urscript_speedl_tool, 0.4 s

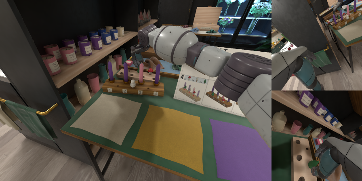R 23 365 771, 16 98 9, -49 0 87, 42, tips 22 27 153, 30 89 155, 6 90 154. L -582 293 186, 0 100 0, -7 0 -100, 119, tips 21 13 152, 30 -130 154, 6 -130 154. Base. Head 4 37. Camera 447, 0 60 80, 100 0 0

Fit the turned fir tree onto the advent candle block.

speedl(in_tool([0.010, 0.000, 0.046, 0.00, 0.00, 0.00]), a=5) # right
rq_move(169) # right
set_thumb([0.000, -0.006, 0.000]) # right
set_index([0.000, 0.004, 0.000]) # right
set_middle([0.000, 0.000, 0.000]) # right
speedl(in_tool([0.000, 0.000, 0.000, 0.00, 0.00, 0.00]), a=5) # left
rq_move(0) # left
set_thumb([0.000, 0.000, 0.000]) # left
set_index([0.000, 0.000, 0.000]) # left
set_middle([0.000, 0.000, 0.000]) # left
set_base([0.000, 0.000, 0.000])
set_head([0.00, 0.00])
